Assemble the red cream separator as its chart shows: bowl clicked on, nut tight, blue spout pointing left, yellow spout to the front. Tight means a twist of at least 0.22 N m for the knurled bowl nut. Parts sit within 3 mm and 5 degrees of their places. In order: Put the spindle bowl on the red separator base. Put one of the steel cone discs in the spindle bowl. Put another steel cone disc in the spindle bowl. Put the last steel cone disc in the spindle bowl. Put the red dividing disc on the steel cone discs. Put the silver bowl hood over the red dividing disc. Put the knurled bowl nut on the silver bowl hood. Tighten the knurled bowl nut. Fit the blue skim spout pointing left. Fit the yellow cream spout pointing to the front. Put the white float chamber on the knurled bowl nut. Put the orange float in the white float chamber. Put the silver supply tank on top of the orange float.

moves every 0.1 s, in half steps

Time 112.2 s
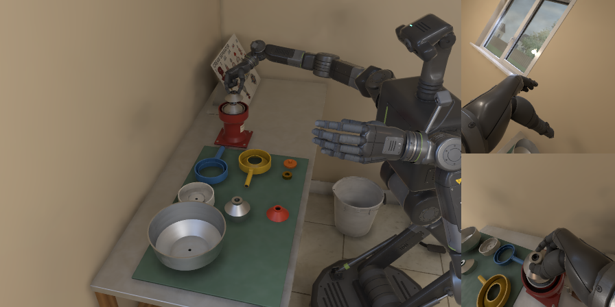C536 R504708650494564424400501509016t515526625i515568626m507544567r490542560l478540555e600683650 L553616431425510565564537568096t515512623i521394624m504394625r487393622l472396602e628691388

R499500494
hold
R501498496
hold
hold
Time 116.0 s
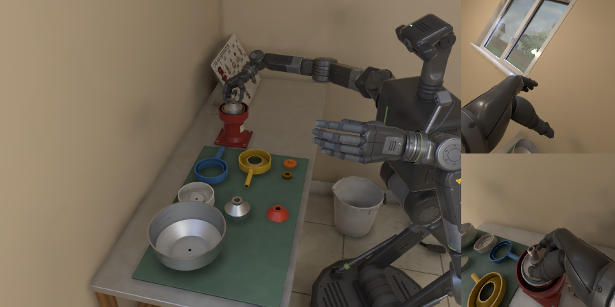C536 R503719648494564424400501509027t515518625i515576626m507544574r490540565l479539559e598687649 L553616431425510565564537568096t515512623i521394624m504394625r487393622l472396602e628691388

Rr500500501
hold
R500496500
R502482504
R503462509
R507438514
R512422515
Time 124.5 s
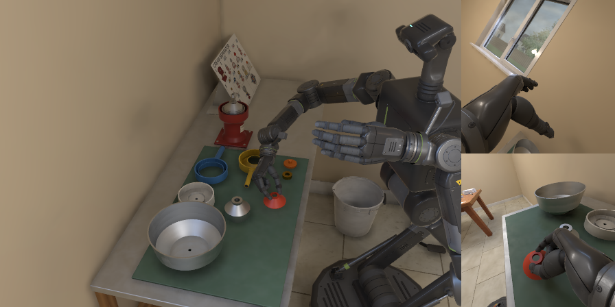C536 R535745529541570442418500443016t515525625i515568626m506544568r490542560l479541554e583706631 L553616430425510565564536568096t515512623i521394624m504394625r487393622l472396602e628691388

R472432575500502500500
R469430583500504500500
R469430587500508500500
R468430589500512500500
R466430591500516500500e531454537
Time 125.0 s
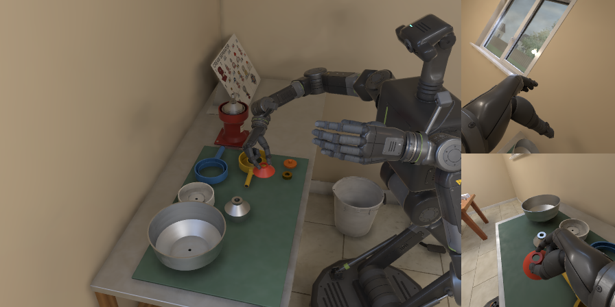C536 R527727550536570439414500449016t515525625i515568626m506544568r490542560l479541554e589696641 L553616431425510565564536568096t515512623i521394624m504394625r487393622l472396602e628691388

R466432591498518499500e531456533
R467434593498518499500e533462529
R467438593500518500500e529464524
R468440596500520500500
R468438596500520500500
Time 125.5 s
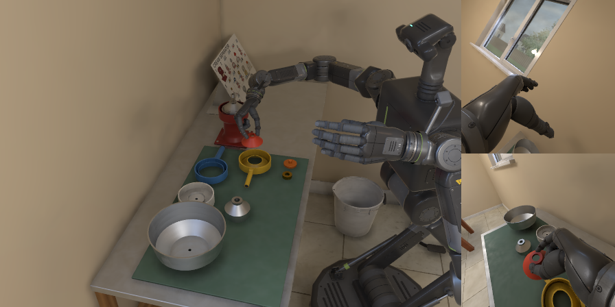C536 R518711574525570433407500464016t515525625i515568626m506544568r490542560l479541554e597685648 L553616431425510565564537568096t515512623i521394624m504394625r487393622l472396602e629691388

R469442597500520500500
R468444599500520500500
R470448600500522500500
R471452601500522500500
R474456605500520500500
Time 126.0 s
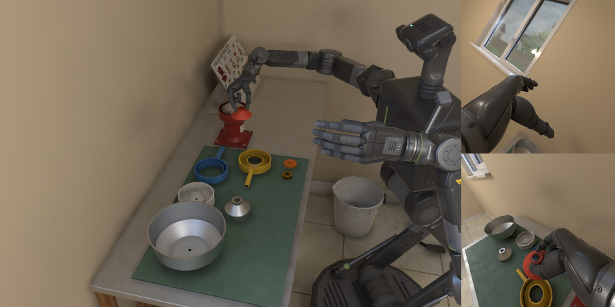C536 R509698600512570429402500483016t515525625i515568626m506544568r490542560l479541554e602680651 L553616431425510565564537568096t515512623i521394624m504394625r487393622l472396602e629691388

R475462606500520500500
R478472610501520498500
R481480612501520498500
R484492614500518500500
R488504612502516501500e492494497
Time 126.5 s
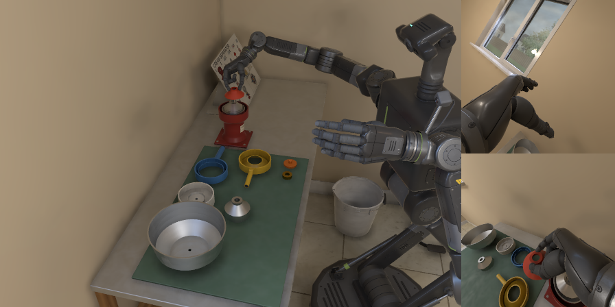C536 R504693630500569428400500500016t515525625i515568626m506544568r490542560l479541554e602678652 L553616431425510565564537568096t515512623i521394624m504394625r487393622l472396602e629691388

R491520600502514501500t500506499
R497530584502512501500i501493498
R501538563500510500500t500507499i501492498
R502540544t500506499i501494499
R501534524
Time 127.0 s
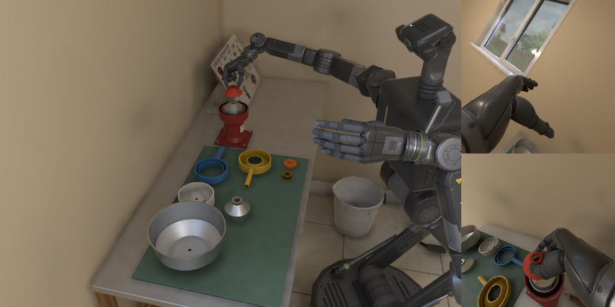C536 R503702648494569428400500508016t515525625i515567626m506544568r490542560l479541554e600679651 L553616431425510565564537568096t515512623i521394624m504394625r487393622l472396602e629691388

R501526510
R502514501503502499500
hold
hold
hold
hold
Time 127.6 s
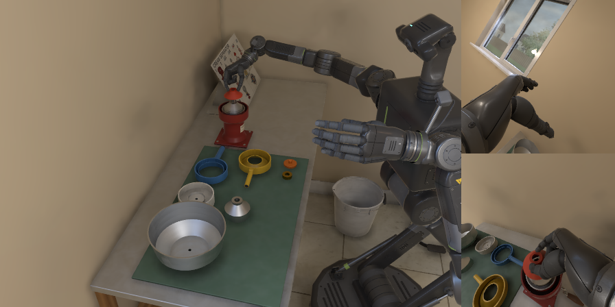C536 R503704649494570429400500509016t515525625i515568626m506544568r490542560l479541554e600680651 L553616431425510565564537568096t515512623i521394624m504394625r487393622l472396602e629691388

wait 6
R501496496
hold
R499498497
hold
hold
hold
R501500498
R499504497
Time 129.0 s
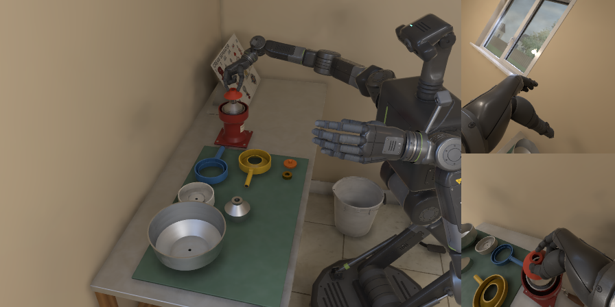C536 R503704648494570429400500509016t515525625i515568626m506544568r490542560l479541554e600680651 L553616431425510565564537568096t515512623i521394624m504394625r487393622l472396602e629691388

R499506497
R499508497
R499508497
R501508498
R500508500
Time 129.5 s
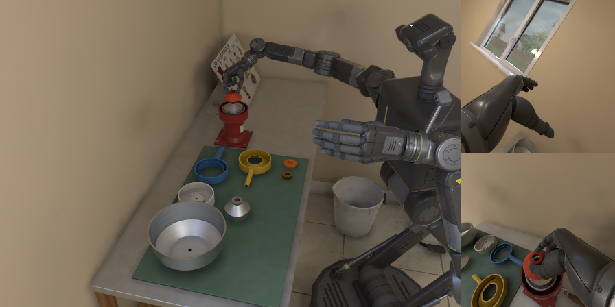C536 R503707648494570429400500509016t515525625i515568626m506544568r490542560l479541554e601681651 L553616431425510565564537568096t515512623i521394624m504394625r487393622l472396602e629691388

R500508500
R499508497
R499508497
R501506498
hold
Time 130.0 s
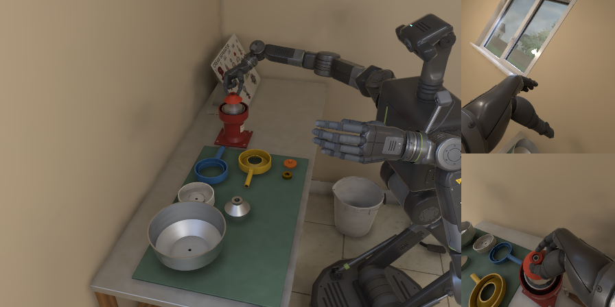C536 R503710648494570429400500509016t515525625i515568626m506544568r490542560l479541554e600682650 L553616431425510565564537568096t515512623i521394624m504394625r487393622l472396602e629691388

hold
hold
R501510498
R501522498
R499526497
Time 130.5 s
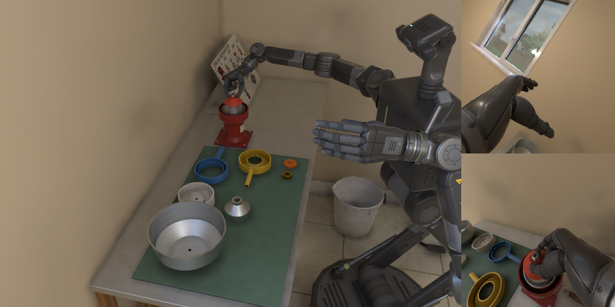C536 R503713648494570429400500509016t515525625i515568626m506544568r490542560l479541554e601682650 L553616431425510565564537568096t515512623i521394624m504394625r487393622l472396602e629691388

R498522499
R500518500
R501512498
R501506498
hold
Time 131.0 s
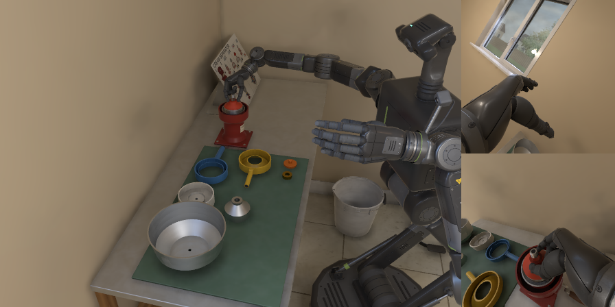C536 R503717648494570429400500509016t515525625i515568626m506544568r490542560l479541554e600684650 L553616431425510565564537568096t515512623i521394624m504394625r487393622l472396602e629691388

hold
Rt501503499i500497499
Rt500499500i499500500
Ri500501500
Rt499498500i500502500
Rt500498500i501502500
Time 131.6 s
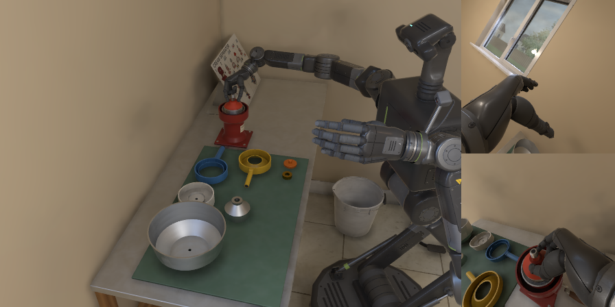C536 R503717648494570429400500509018t515524625i515569626m506544568r490542560l479541554e600684650 L553616431425510565564537568096t515512623i521394624m504394625r487393622l472396602e629691388

Rt500497500i500503500
Rt500493500i500507500m500500502r500500502l500500502
Rt500495500r500498503l500498503
Ri500504499m500500505r500498503l500499504
Ri500500499r500499503l500499503
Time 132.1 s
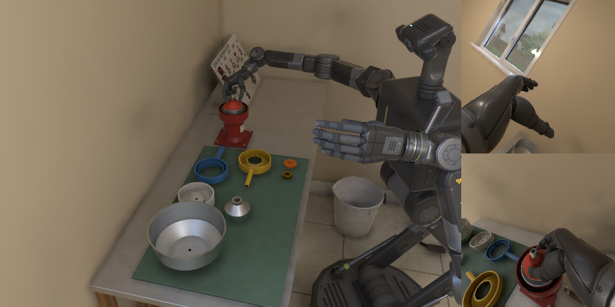C536 R503717648494570429400500509027t515518625i516576626m506544570r491540563l479539557e600684650 L553616431425510565564537568096t515512623i521394624m504394625r487393622l472396602e629691388

Rt500501500m500500504
Rr500500502l500500501
hold
hold
R500482493t500497499i499503500
R502462487t500495499i499505500
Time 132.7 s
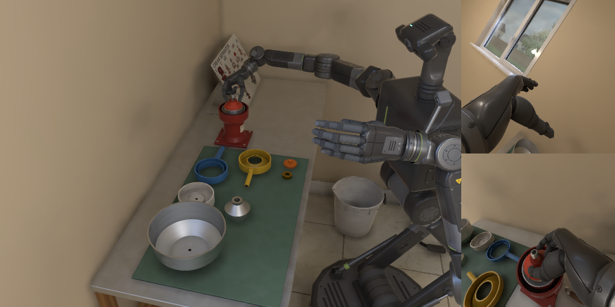C536 R503715648494570429400500509028t515517624i515577625m506544574r491540565l478539559e601684650 L553616431425510565564537568096t515512623i521394624m504394625r487393622l472396602e629691388

R502444472t500495500
R500434457500498500500i500503500
R495430435
R491430420498496499500
R486442405497492501500e494486498
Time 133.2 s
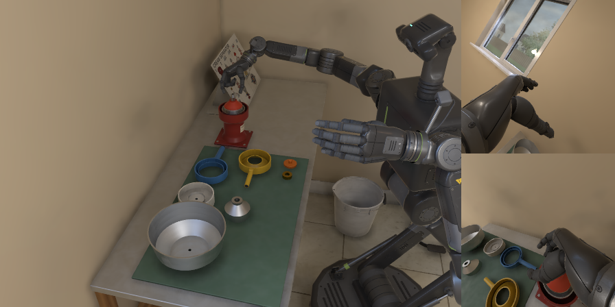C536 R502698633496570428400500507034t515513625i515580625m506544574r491540565l478539559e603679652 L554616431425510565564537568096t515512623i521394624m504394625r487393622l472396602e629691388

R485454396497490501500e484490494
R485472389497490501500e479502491
R482490385500488500500
R481506387500486500500
R482516390497486501500
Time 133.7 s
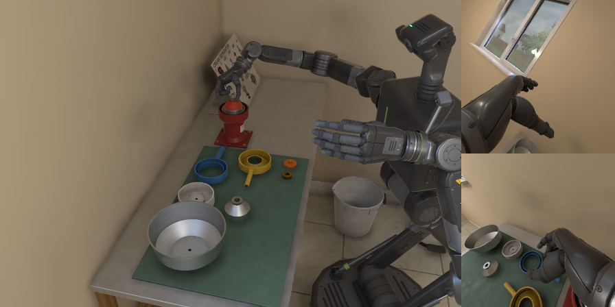C536 R498695605503569428400500496034t515513625i515580625m506544574r491540565l478539559e597680649 L553616431425510565564537568096t515512623i521394624m504394625r487393622l472396602e629691388

R484526391497486501500
R487534393497486501500
R489542394497486501500
R489550397497486501500e461522469
R493554399497488501500e463524468
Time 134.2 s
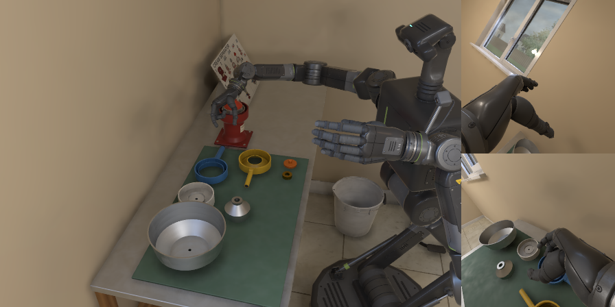C536 R494706577513567427401500483034t515513625i515580625m506544574r491540565l478539559e586687642 L553616431425510565564536568096t515512623i521394624m504394625r487393622l472396602e629691388

R496554404498488499500
R499560403498488499500
R501562407499490502500
R506566408499494502500
R511566411500496500500
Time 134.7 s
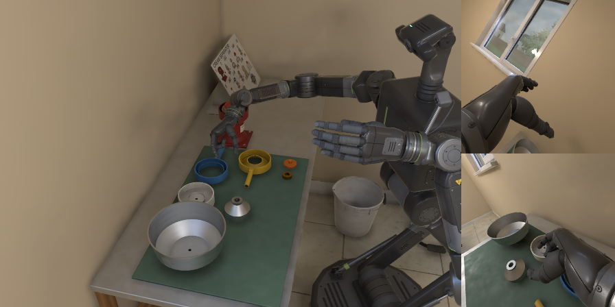C536 R495722553519567428403500475034t515513625i515580625m506544574r491540565l478539559e578695632 L553616431425510565564536568096t515512623i521394624m504394625r487393622l472396602e629691388

R514566413
R519566417e485528468
R523558426e488522475
R524550439e493520478
R520538456e497518483
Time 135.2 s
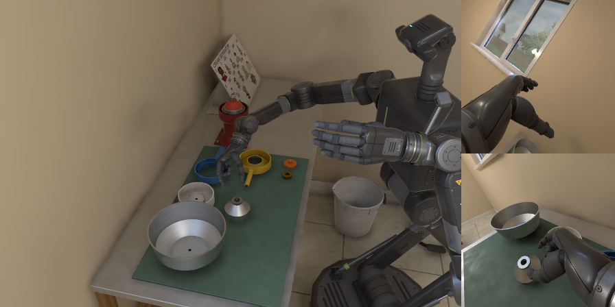C536 R500738533520567428404500474034t515513625i515580625m506544574r491540565l478539559e575703625 L553616430425510565564536568096t515512623i521394624m504394625r487393622l472396602e629691388

R514524471e498512489
R509514487e499506494
Re498502499
hold
hold
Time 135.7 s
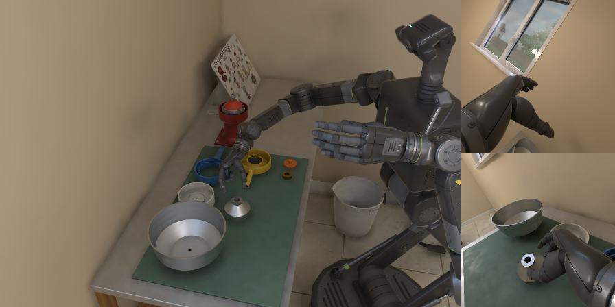C536 R501741530520567428403500474034t515513625i515580625m506544574r491540565l478539559e574704623 L553616431425510565564536568096t515512623i521394624m504394625r487393622l472396602e628691388

hold
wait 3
R501498503
R501498506
hold
hold
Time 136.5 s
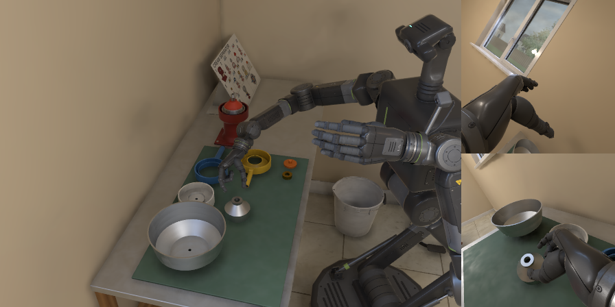C536 R501740531519567428403500474034t515513625i515580625m506544574r491540565l478539559e574704623 L553616431425510565564536568096t515512623i521394624m504394625r487393622l472396602e629691388

hold
R504506486
R508516474
R509524468
R508526474
R506524480
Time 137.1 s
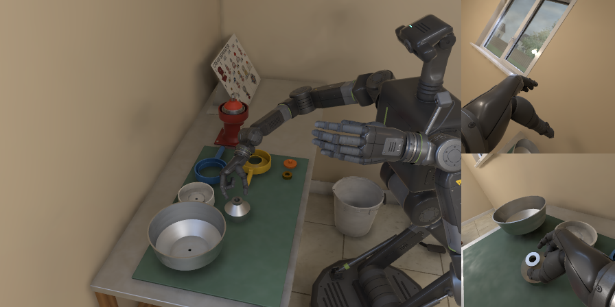C536 R502745525520567428403500474034t515513625i515580625m506544574r491540565l478539559e573707620 L553616430425510565564536568096t515512623i521394624m504394625r487393622l472396602e629691388

R503520488
R503512495
hold
R502498501
hold
Rt500506500i500495500
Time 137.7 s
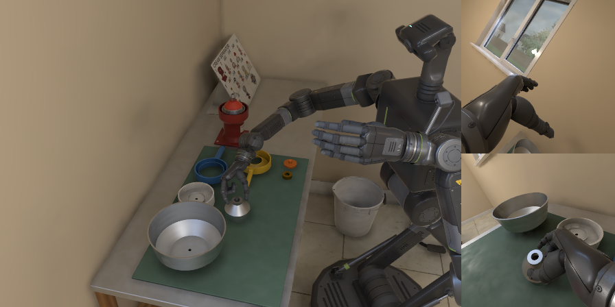C536 R503748523519567428403500474034t515513625i515580625m506544574r491540565l478539559e573708619 L553616431425510565564536568096t515512623i521394624m504394625r487393622l472396602e628691388

hold
Ri500495500
Rt500505500i500495500
Rt500504500i500495500
Rt500504500
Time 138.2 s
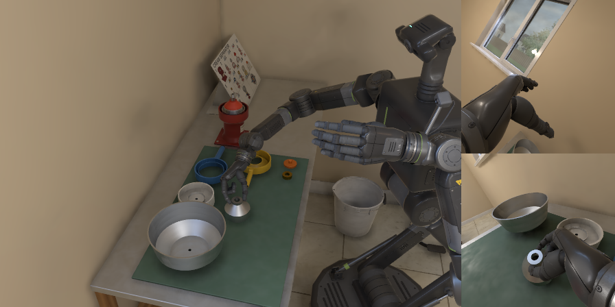C536 R503748523519567428403500474022t515521625i515573625m506544574r491540565l478539559e573708619 L553616430425510565564536568096t515512623i521394624m504394625r487393622l472396602e629691388

Rt500505500i500496500
Rt500505500i500496500
Rt500500499i500496500
Rt500504499i500496499
Rt501511497i501490497m500500498r499501498l501500498
Rt502519496i502485496m500500497r500500497
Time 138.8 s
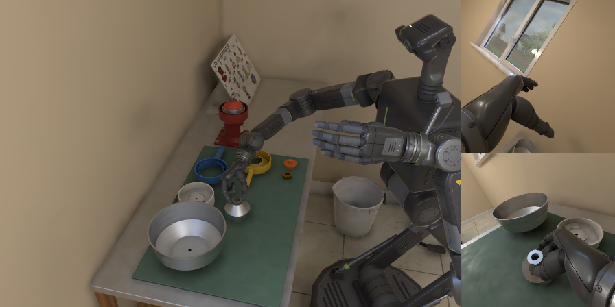C536 R503748523519567428403500474018t515524624i515570625m506544573r490540564l479539558e573708619 L553616430425510565564536568096t515512623i521394624m504394625r487393622l472396602e628691388

Ri502484496m500500497l501500497
Rm500500497r500500497
Rt501516496m500500497r500500497l500500498
Rm500500497l500500498
Rm500500497r500500497l500500498
R501496503
R498484506m500500497r500501497l500501498
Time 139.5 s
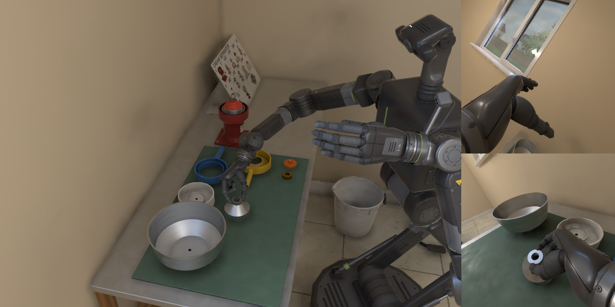C536 R503748523520567428403500474017t515525624i515570625m506544567r491540559l479539554e573708619 L553616430425510565564536568096t515512623i521394624m504394625r487393622l472396602e628691388

R496466514
R492448526t502516496m500500497l500501498
R490436541m500501498r499501499
R490426555e507462533
R489418567e511458538
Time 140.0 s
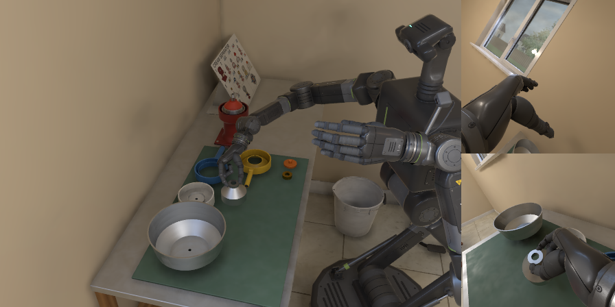C536 R500733533519567428403500474017t515525624i515570625m506545563r490541557l478541552e574702624 L553616430425510565564536568096t515512623i521394624m504394625r487393622l472396602e629691388

R491416575m500501499r500501499l500501499e515460539
R494418578e518462538
R495420580
R495422583
R497426587500504500500
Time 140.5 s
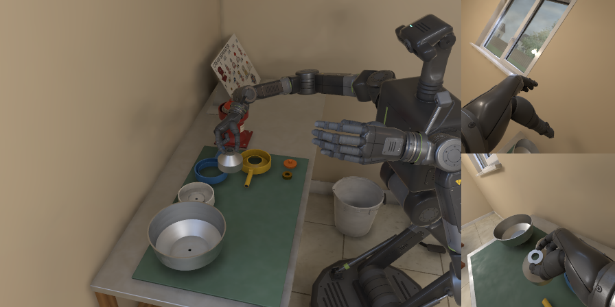C536 R498713553519567428403500474018t515525624i515570625m506546563r490542556l478542551e579692634 L553616431425510565564536568096t515512623i521394624m504394625r487393622l472396602e628691388

R501428589500510500500
R502432590498518499500
R504432592498522499500
R506436593500524500500
R505438594500524500500
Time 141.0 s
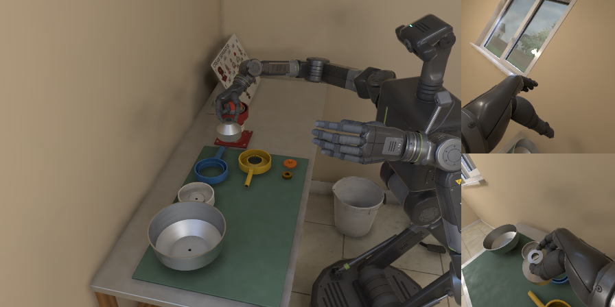C536 R498696577506566425400500492018t515525624i515570625m506546563r490542556l478542551e589684644 L553616431425510565564537568096t515512623i521394624m504394625r487393622l472396602e629691388

R506440595500522500500
R505442597500522500500e540466527
R507446598500518500500
R506450600500514500500
R507456601
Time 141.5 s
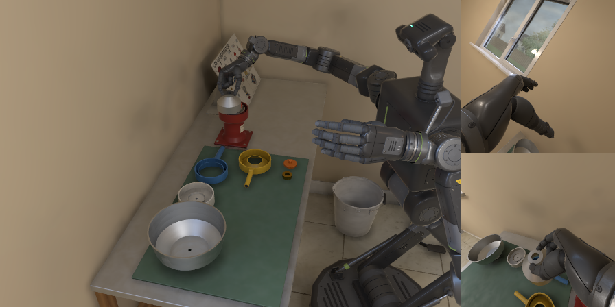C536 R499683603494566425400500508018t515525624i515570625m506546563r490542556l478542551e599677650 L553616431425510565564537568096t515512623i521394624m504394625r487393622l472396602e629691388

R506458603
R507464605
R509472606
R510486608
R509502606
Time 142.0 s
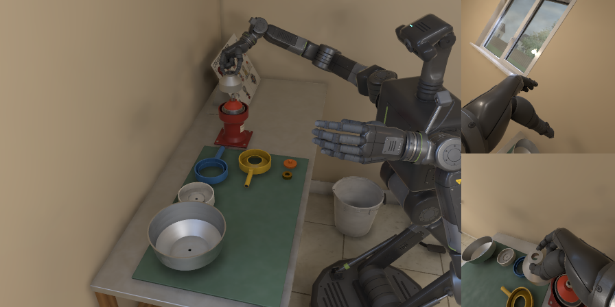C536 R501676631494566425400500508018t515525624i515570625m506546563r490542556l478542551e599675651 L553616431425510565564537568096t515512623i521394624m504394625r487393622l472396602e629691388

R508528596
R509554585
R507576562
R503586538e506514502
R501582517
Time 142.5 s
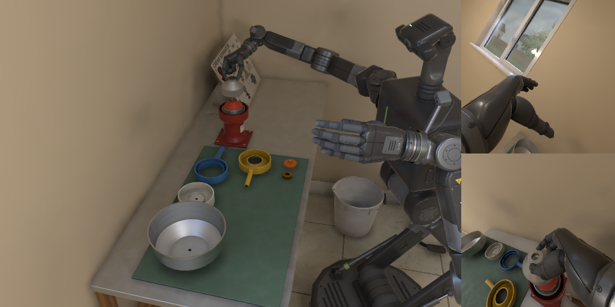C536 R503694648494566425400500508018t515525624i515570625m506546563r490542556l478542551e598677650 L553616431425510565564537568096t515512623i521394624m504394625r487393622l472396602e629691388

R503568507
R502550501
R501532498
R501514498
hold
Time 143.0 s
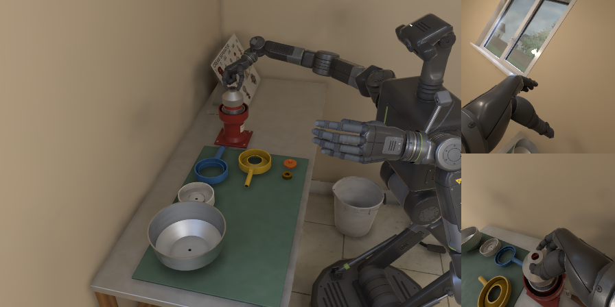C536 R503704649494566425400500508018t515525624i515570625m506546563r490542556l478542551e599681650 L553616431425510565564537568096t515512623i521394624m504394625r487393622l472396602e629691388

R501496498
hold
Rt503516496r500501500
hold
hold
hold
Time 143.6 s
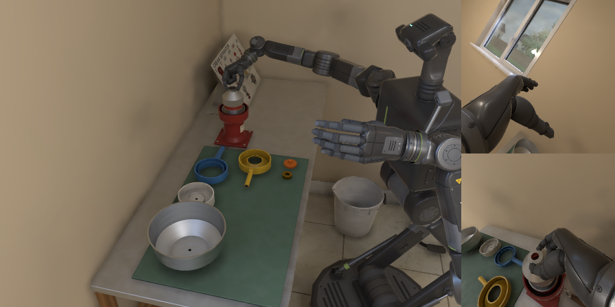C536 R503704648494566425400500508018t515525624i515570625m506546563r490543556l478542551e599681650 L553616431425510565564537568096t515512623i521394624m504394625r487393622l472396602e629691388

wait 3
R501496496
R499496494
hold
hold
R501498498
